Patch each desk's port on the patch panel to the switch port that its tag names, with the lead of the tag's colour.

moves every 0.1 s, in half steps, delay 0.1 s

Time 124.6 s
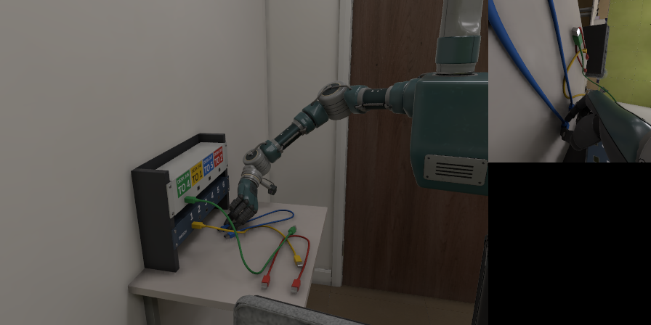C517 R483621495430564468542500409004t515531624i516557625m506544573r490540565l479539558e570542549

Rm500500497r500500497l501501497
Ri503484494m500500497
Rt502515495m500500497r500500497l500500498
Rm500500497r500501497l500500498
R504496498500502500500t502519494i503481492m500500497
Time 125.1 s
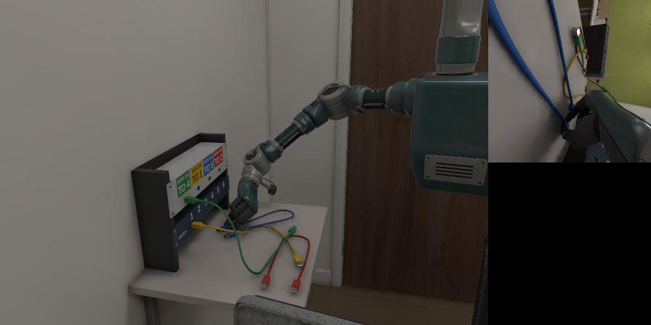C517 R483621495430564468542500409003t515532624i516557625m506544568r490540561l479540554e570542549

R516478500500512500500t503525490i505475488m500500497r500501498l500501498e518478516
R528460503500524498500i505474487m500500497r500501498e537460531
R530454507500536498500t503527489i505473487l500501499e547456535
R526458513500542498500m500501498r500501499l500501499
R522458515500546498500r499501499
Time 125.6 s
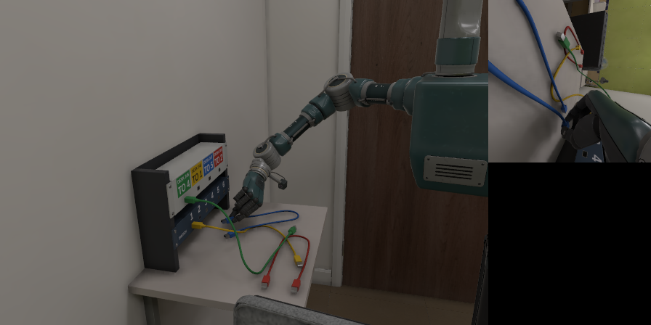C517 R487615497427565477530500405003t515533624i516557625m506544564r490541557l479540552e577535555

R520462515500546498500i505472486l500501499
R510464516500546498500
R497470520500546498500
R481478520500538500500
R474488517500526500500
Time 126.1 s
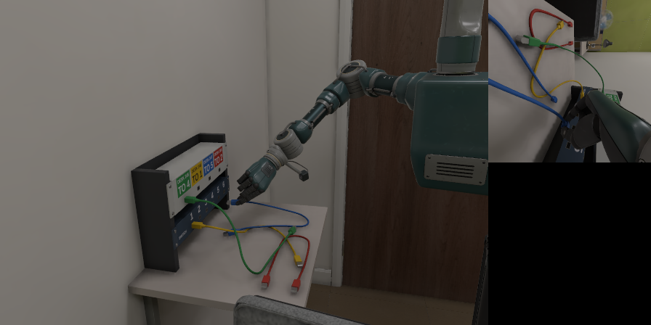C517 R491605504427567513482500402003t515533624i516557625m506545563r489542556l478542551e586527560

R482494510500512500500
R494496502502504500500
hold
hold
hold
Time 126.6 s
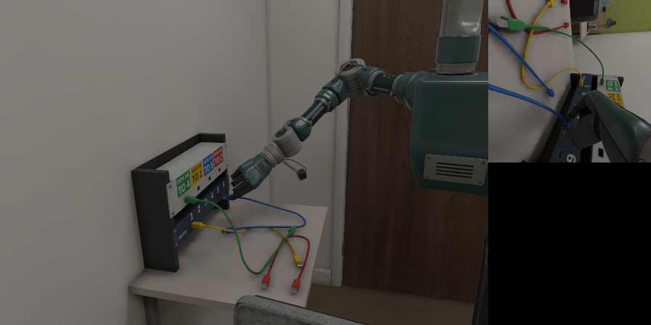C517 R487603507429567522470500404003t515533624i516557625m506545563r489542556l478542551e585526559

R494502494498510502500
R488504492496520502500
R492502494496516500500
hold
hold
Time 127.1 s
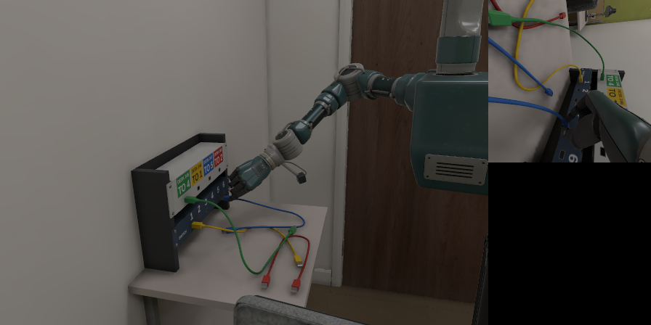C517 R485604506431567527461498408003t515533624i516557625m506545563r489542556l478542551e584529559

hold
R498500498
R494500500
R492500500
R494500500
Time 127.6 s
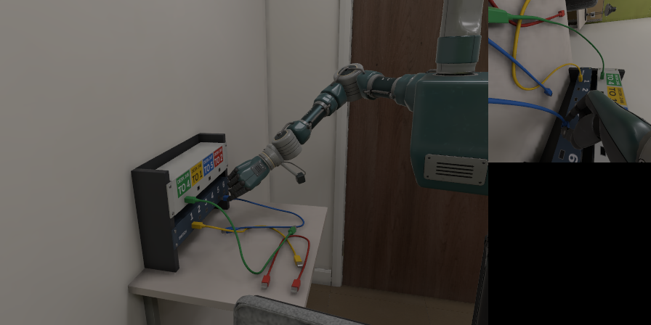C517 R485604506431567528461498408003t515533624i516557625m506545563r489542556l478542551e583530559

R496500498
R496500498
R494498502
R492498504
R492500502
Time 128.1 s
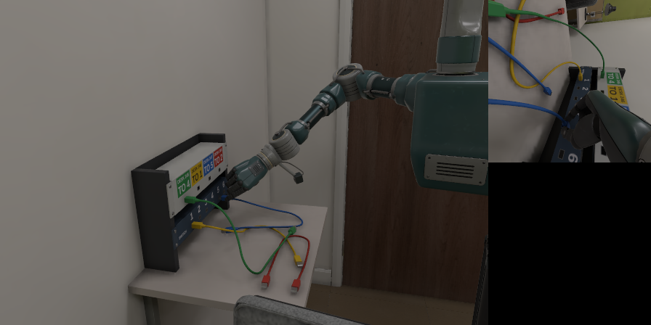C517 R483604507431567527461498408003t515533624i516557625m506545563r489542556l478542551e582529558

R494500502
hold
hold
R492498504t505531486i506469484r500501500
R488498506t506535483i508465480
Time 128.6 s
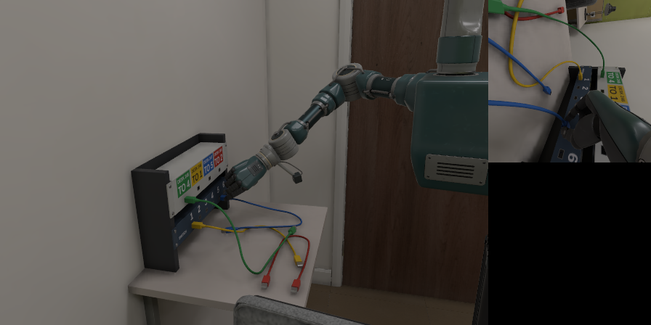C517 R483604507431567527462498408003t515533624i516557625m506545563r489542556l478542551e582529558

R486498508t506536482i508464479
R484498510t505536482
R482498514
R482500516
R484500514
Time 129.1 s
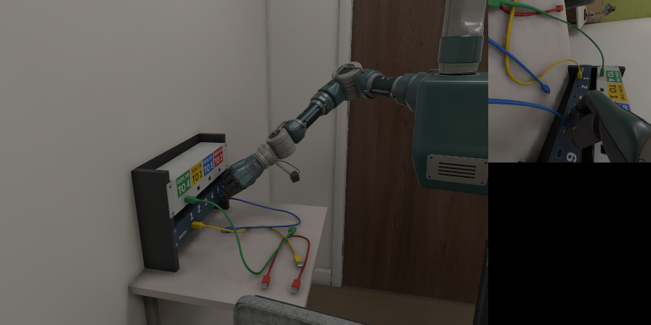C517 R481603508431567526462498407002t517533624i516557625m506545563r490543556l478542551e581529557

R486500512
hold
hold
R494500504t501519493i503480492
R500500498500500500500t500499500i500499500
R500500498i500501500
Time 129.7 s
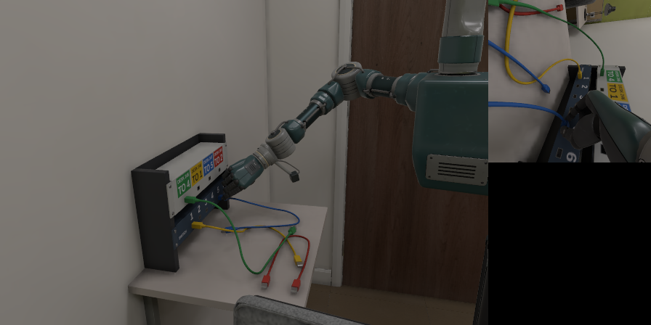C517 R481603508431567527462498408003t516533624i516557626m506545563r490543556l478542551e580528557

R502496498t501499500i500501500
R516482494t500499500i500502500
R532462489502502502500t500498500i500502500
R540448483502508502500t499492500i499510499m500498503r500498503l500499503
R541442477500518500500t499494500m500499504r500499503
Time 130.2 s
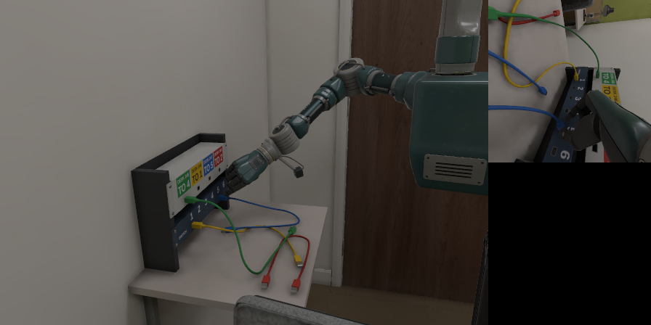C517 R485598507431567527461498408008t517530624i516560626m506545563r490543556l478542551e583525558

R539432469500534498500m500499507r500498507l501498506
R541424463500550498500t499499500l501499503e486450482
R545434459500558500500m500500503r500500504e465456469
R545450459502560500500m500500502r500500502l500500502e445466459
R545470459502560500500m500500502r500500502e427480446
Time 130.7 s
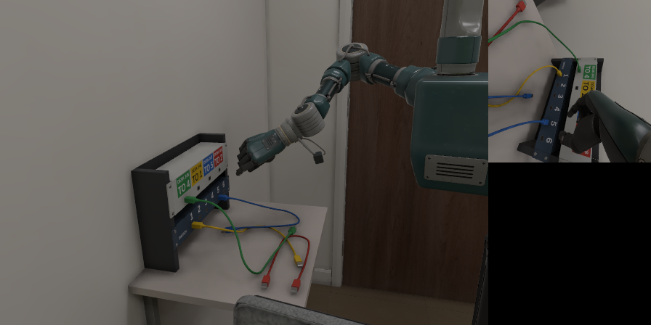C517 R497581499447567552428498430018t515524624i515570625m506544570r490541564l478540556e582513555

R545484459500560500500m500500502e418486432
R543494459500562498500m500500502l500500502
R541496459502562498500m500500502
R543500459502562498500m500500502l501500501
R543500461500560498500e434504412
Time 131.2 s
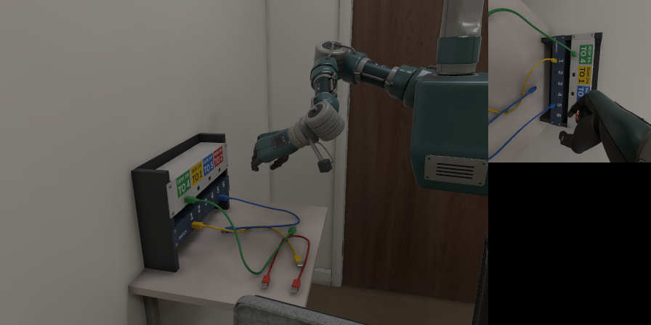C517 R510577491484567572402499480017t515524624i515570625m507543573r490541565l478540559e561511537

R541500461500560498500e448474407
R541504463500560498500e456482407
R539524465502558498500e460508423
R533548471500550500500e464526431
R519574480500530500500
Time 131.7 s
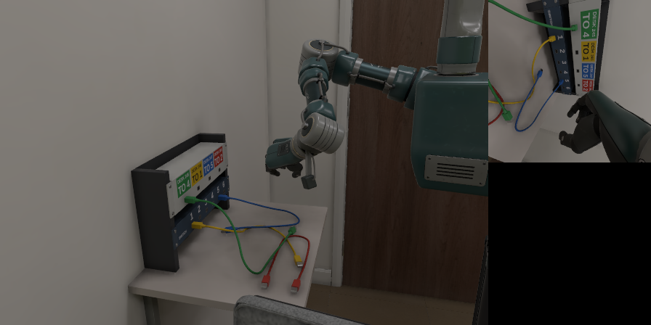C517 R522579483521567571404500529017t515524624i515570625m507543574r490541566l479540559e548510515

R506592490500512500500e477568479
R500600494e480588487
R498596496e488590498
R500582496e494580500
R502564496500500500500
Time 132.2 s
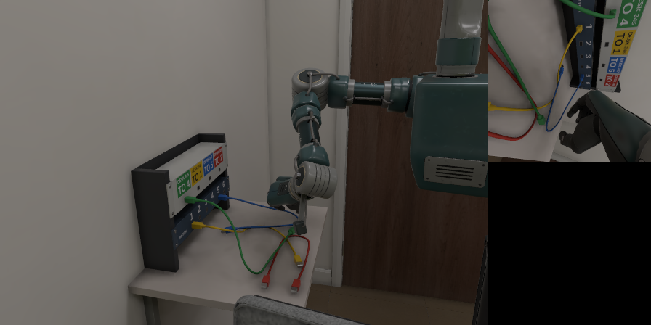C517 R524605480531567568409500542017t515524624i515570625m507543574r490541566l479540559e542529508

R502534498
R502512498
hold
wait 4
R502498500
hold
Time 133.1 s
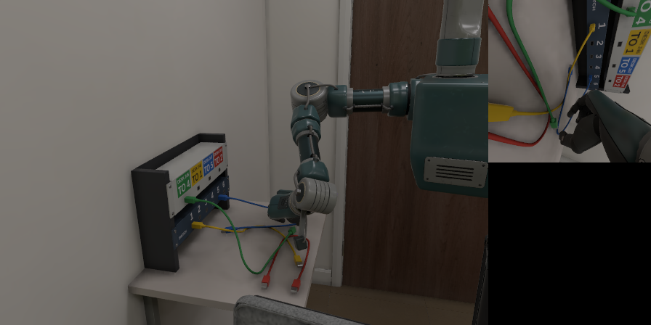C517 R524612480531567567409500542017t515524624i515570625m507543574r490541566l479540559e541536507

hold
hold
R502518508494500490500e507522520
R502538518490502482500e515544538
R504542518494502486500e515550532
R504534510498500494500e513550520
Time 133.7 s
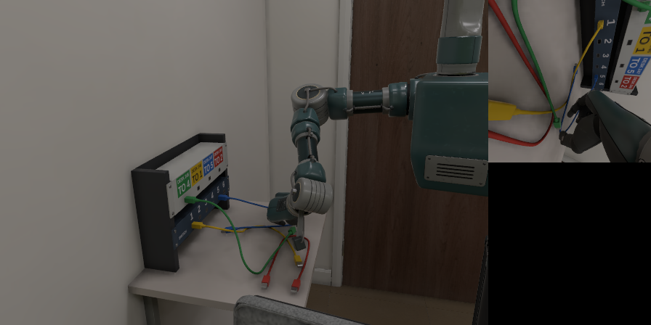C517 R524615481536567565410508543017t515524624i515570625m507543574r490541566l479540559e543541511

R504518502
hold
hold
R500500498
Rt500502500i500498500
Rt500504500i500496500
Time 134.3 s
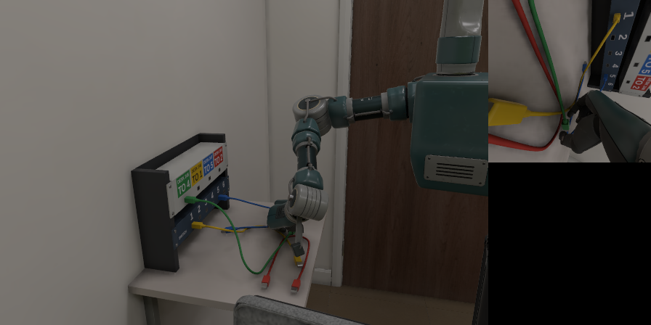C517 R525620483538566564410510543017t515524624i515570625m507543574r490541566l479540559e544547514

hold
Rt500503500i500496500
Rt499503500i500496500
Ri500496500
Rt500503500i501496500
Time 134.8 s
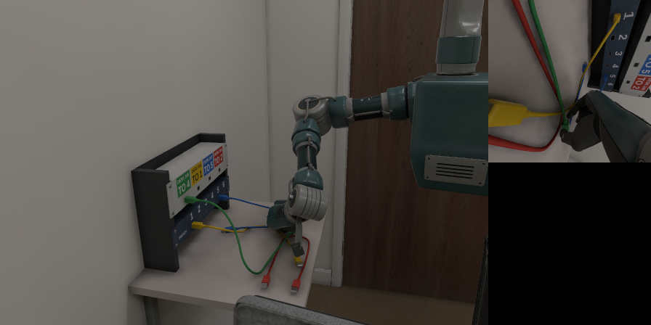C517 R525620483538566564410510543011t515528624i515566625m507543574r490541566l479540559e544547514

Rt500503500i500496500
Rt500503500i500496500
Rt500503500i500496500
Rt500503500i501495500
Rt500499500i500499500
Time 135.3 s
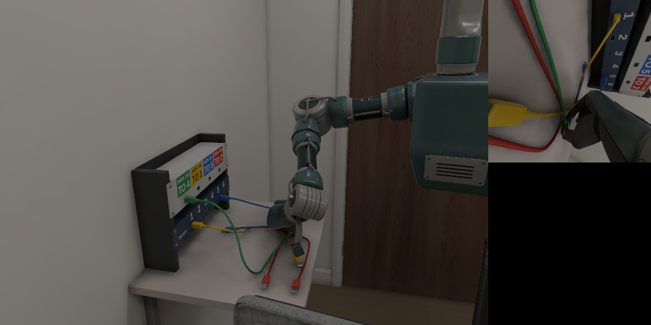C517 R525620483538566564410510543004t515532624i516559625m507543574r490541566l479540559e544547514

Rt501505499i501494498
Rt501512496i502488495m500500497r500500497l500500498
Rt502517494i503485494
Rm500500497r500500497l501500497
Rt502516495i502486495m500500497r500500497
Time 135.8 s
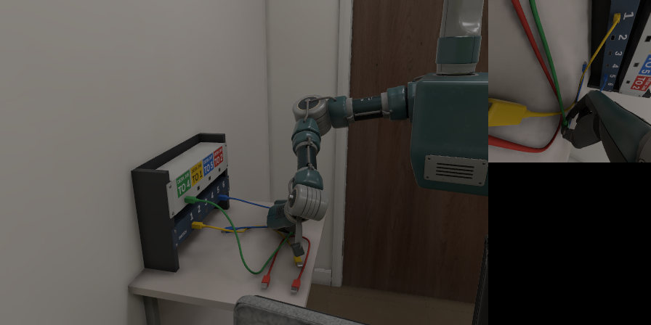C517 R525620483538566564410510543001t515533624i516557625m507544572r490541564l479540558e544547514

Ri502485494m500500497l501501498
Rm500500497r500500497l500500498
R500496498498498498500t502518493i503482492m500500497l500500498
R492476500496486490500t502520492i503480491m500500497r500501497l500500498e507492522
R482456504494474482500t502522492m500500497l500501498e513488536
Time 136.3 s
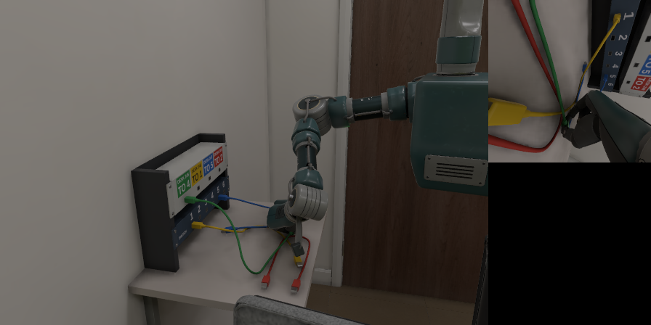C517 R525620483538566564410511543001t515534624i517557625m507544568r490540560l479540555e544547514

R478458503495464476500i503480491m500500497r500501498l500501498
R476470499495456474500t503521492m500501498r500501498
R478476493497454472500
R478480493499454472500t505520492i498479490m500501499r500501499l500501499
R478482495501454472500t507520492
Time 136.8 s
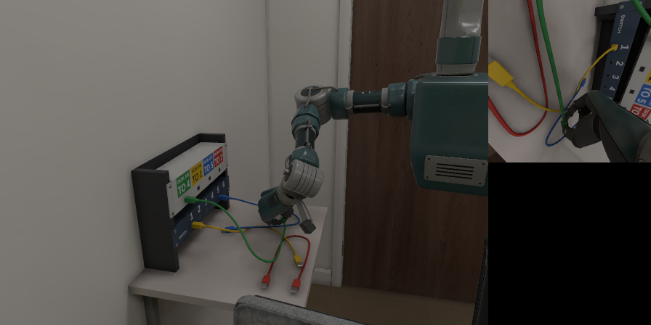C517 R518611483529562573406533509000t513536623i523556625m507544563r490542557l478541552e546540520

R478484495503456472500
R478484495507456472500e502484508
R480486497509454472500
R480488499511456472500i502480491
R478490503513458472500
